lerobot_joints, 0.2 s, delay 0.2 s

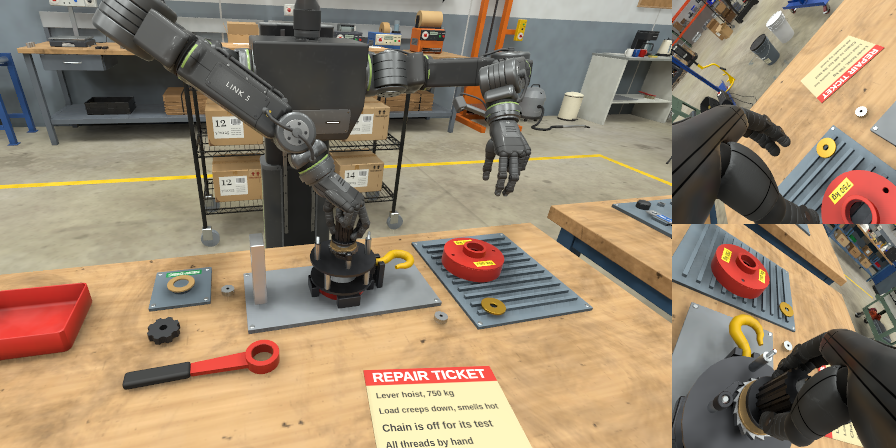R joints 118 25 -131 114 81 -22 33, 461 -2 142, 0 -2 -100, 48 88 -2, 27, tips 12 20 104, 20 59 105, 5 60 105, -8 35 48, -18 35 44. L joints 116 82 -111 127 73 -62 40, 463 299 222, 0 0 -100, -99 17 0, 60, tips 12 -3 105, 20 -76 105, 5 -76 106, -8 -34 55, -18 -33 50. Torso joints 705. Base. Camera 1068 -187 508, -84 24 -49, 25 97 4
{"right_j1.pos": 117.5, "right_j2.pos": 24.9, "right_j3.pos": -131.0, "right_j4.pos": 114.0, "right_j5.pos": 81.0, "right_j6.pos": -21.8, "right_j7.pos": 33.2, "right_grip.pos": 33, "right_thumb_x.pos": 12.3, "right_thumb_y.pos": 20.1, "right_thumb_z.pos": 104.1, "right_index_x.pos": 20.4, "right_index_y.pos": 59.2, "right_index_z.pos": 105.2, "right_middle_x.pos": 5.2, "right_middle_y.pos": 60.1, "right_middle_z.pos": 104.9, "right_ring_x.pos": -8.3, "right_ring_y.pos": 34.8, "right_ring_z.pos": 48.2, "right_little_x.pos": -18.3, "right_little_y.pos": 34.7, "right_little_z.pos": 43.8, "left_j1.pos": 116.4, "left_j2.pos": 81.8, "left_j3.pos": -110.9, "left_j4.pos": 127.0, "left_j5.pos": 72.9, "left_j6.pos": -62.0, "left_j7.pos": 40.1, "left_grip.pos": 75, "left_thumb_x.pos": 12.4, "left_thumb_y.pos": -2.7, "left_thumb_z.pos": 104.7, "left_index_x.pos": 20.3, "left_index_y.pos": -75.7, "left_index_z.pos": 105.4, "left_middle_x.pos": 5.1, "left_middle_y.pos": -75.5, "left_middle_z.pos": 105.5, "left_ring_x.pos": -8.0, "left_ring_y.pos": -33.8, "left_ring_z.pos": 55.5, "left_little_x.pos": -18.0, "left_little_y.pos": -32.8, "left_little_z.pos": 49.6, "t1.pos": 705.0, "forward.pos": 0.0, "left.pos": 0.0, "turn_left.pos": 0.0}

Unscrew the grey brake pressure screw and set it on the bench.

{"right_j1.pos": 96.5, "right_j2.pos": 29.6, "right_j3.pos": -106.6, "right_j4.pos": 96.4, "right_j5.pos": 122.9, "right_j6.pos": -49.2, "right_j7.pos": -50.9, "right_grip.pos": 15, "right_thumb_x.pos": 14.4, "right_thumb_y.pos": 39.5, "right_thumb_z.pos": 98.3, "right_index_x.pos": 19.0, "right_index_y.pos": 49.3, "right_index_z.pos": 103.0, "right_middle_x.pos": 5.3, "right_middle_y.pos": 49.9, "right_middle_z.pos": 101.9, "right_ring_x.pos": -8.2, "right_ring_y.pos": 36.1, "right_ring_z.pos": 46.9, "right_little_x.pos": -18.3, "right_little_y.pos": 35.0, "right_little_z.pos": 43.0, "left_j1.pos": 116.3, "left_j2.pos": 81.7, "left_j3.pos": -110.9, "left_j4.pos": 126.8, "left_j5.pos": 72.9, "left_j6.pos": -62.0, "left_j7.pos": 40.0, "left_grip.pos": 75, "left_thumb_x.pos": 12.5, "left_thumb_y.pos": -3.1, "left_thumb_z.pos": 104.7, "left_index_x.pos": 20.3, "left_index_y.pos": -75.9, "left_index_z.pos": 105.4, "left_middle_x.pos": 5.0, "left_middle_y.pos": -75.7, "left_middle_z.pos": 105.5, "left_ring_x.pos": -7.9, "left_ring_y.pos": -33.8, "left_ring_z.pos": 55.1, "left_little_x.pos": -17.9, "left_little_y.pos": -32.8, "left_little_z.pos": 49.7, "t1.pos": 705.3, "forward.pos": 0.0, "left.pos": -0.1, "turn_left.pos": 0.0}
